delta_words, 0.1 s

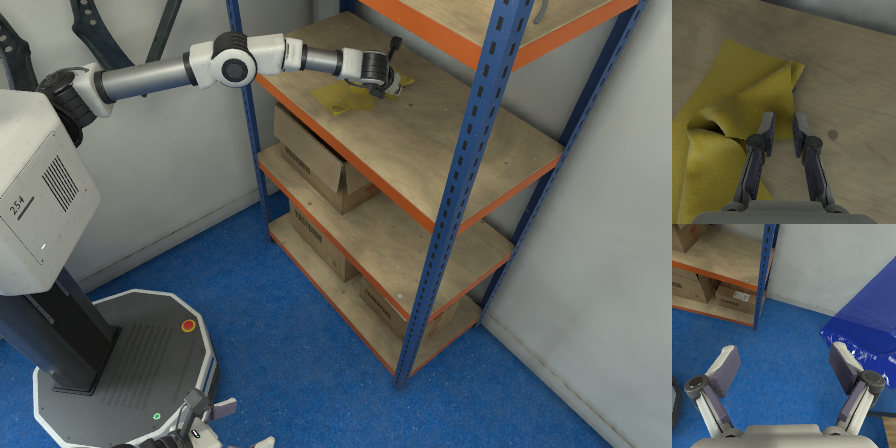R -132 831 243, 70 52 49, 69 -30 -66, 96. L 160 784 1117, 33 69 64, 86 7 -51, 21. Camera 1763, 1 78 63, 100 -1 0

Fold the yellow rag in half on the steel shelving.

R left 2 up 1 tipaway 0 L right 3 down 14 away 2 tipaway 1 ccw 1
